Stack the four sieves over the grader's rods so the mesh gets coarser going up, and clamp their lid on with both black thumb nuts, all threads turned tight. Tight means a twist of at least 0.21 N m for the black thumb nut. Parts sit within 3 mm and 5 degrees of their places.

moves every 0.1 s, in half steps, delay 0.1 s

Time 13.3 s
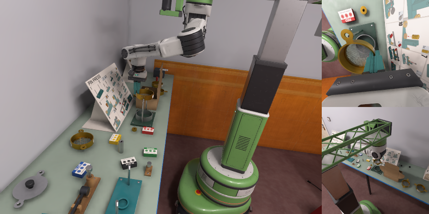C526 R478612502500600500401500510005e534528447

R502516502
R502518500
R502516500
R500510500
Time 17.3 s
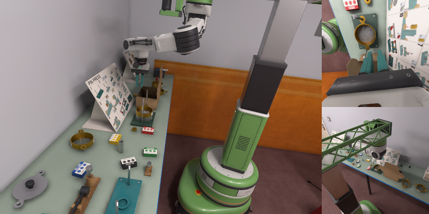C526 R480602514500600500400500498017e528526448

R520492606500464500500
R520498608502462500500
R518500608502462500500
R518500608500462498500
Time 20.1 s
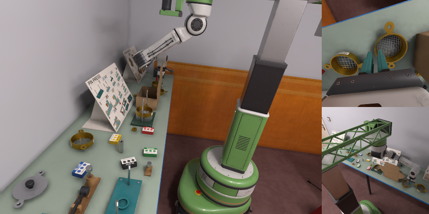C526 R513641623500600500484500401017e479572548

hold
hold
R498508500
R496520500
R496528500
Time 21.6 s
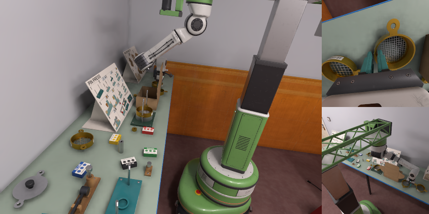C526 R512650623500600500484500401017e482576547

hold
hold
hold
hold
R498482502
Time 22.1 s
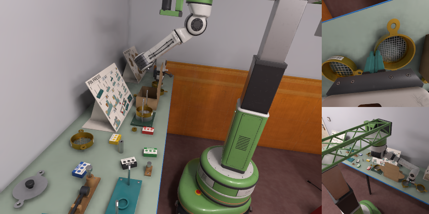C526 R512650623500600500484500401005e482576547

R492464506e484482506
R470448516
R452438526
R452424526
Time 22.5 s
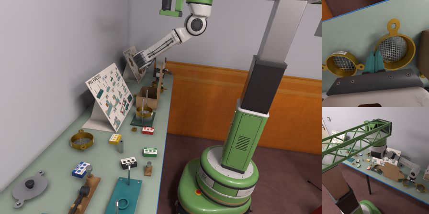C526 R510643625500600500484500401005e479572548

R462412520e472456514
R480402512e470452514
R492394502e472452512
R494390494500496500500e474454506
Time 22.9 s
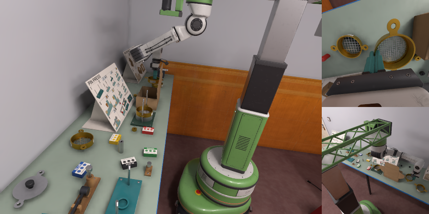C526 R502625629500600500484500401005e473563551

R484394488500492500500e476454496
R464410472498486500500e474456476
R444430458498478500500e468442454
R432458448500472500500e474452436
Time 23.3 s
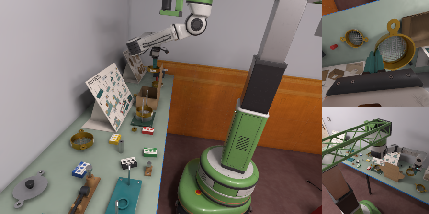C526 R497603626500600500490500400005e467553549

R428480444500470500500e488478426
R424494436500468500500e500498418
R424498428498464500500e506500414
R434500418498462500500e512502410
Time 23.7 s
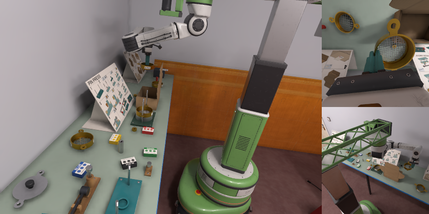C526 R482597614500600501513501401005e464547533

R446500412500462500500e520506406
R464500404500462500500e526504402
R478498398498462500500e532502400
R494498394498462500500e534482394
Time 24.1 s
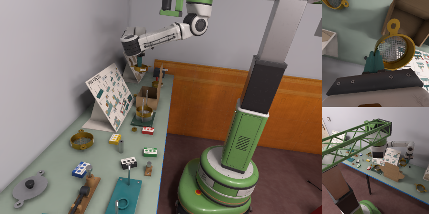C526 R470597595500600501540501408005e468548512

R506500390498464500500e542478392
R512498388498464500500e558492392
R516498390500464498500e572502398
R516498390500464498500e580500402
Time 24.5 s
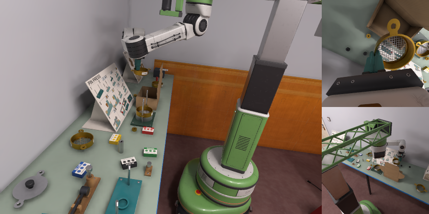C526 R470597571499600500564501423005e478546489

R514498390498464500500e588500406
R514500390498464500500e594496414
R516500390500464498500e604492420
R514498390500464498500e608490428
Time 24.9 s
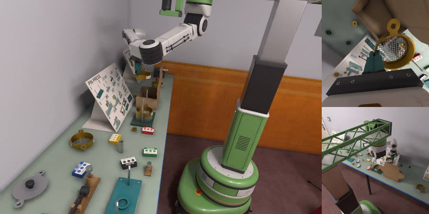C526 R473597547499600500582501443005e497546468

R514498390498466500500e610492440
R514498390498466500500e610488448
R514498392500464498500e608486458
R514500398500466498500e600488470
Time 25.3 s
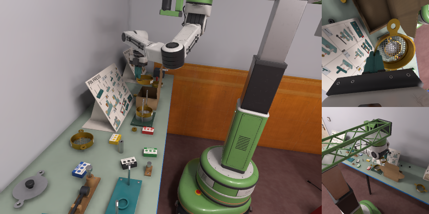C526 R476597523499600500594501467005e522544454

R512506410498470500500e586492480
R508520436498480500500e558502492
R504536464500488500500e536512500
R502546486
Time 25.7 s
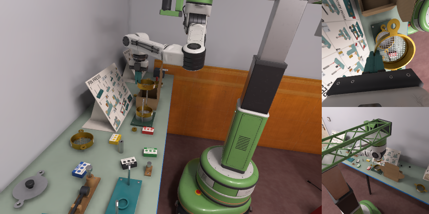C526 R478599505500600500599500488005e540543450

R502550496
R500544500
R500534500
R500518500
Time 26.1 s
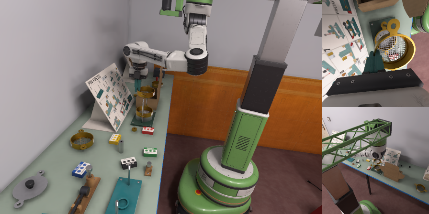C526 R478609503500600500600500490005e544548451

hold
hold
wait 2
R500504502
R500512502
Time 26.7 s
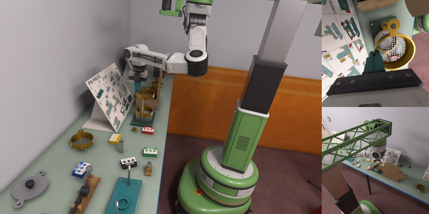C526 R478612503500600500599500490005e544549452

R500516502
R502514500
R502512500
R500512500
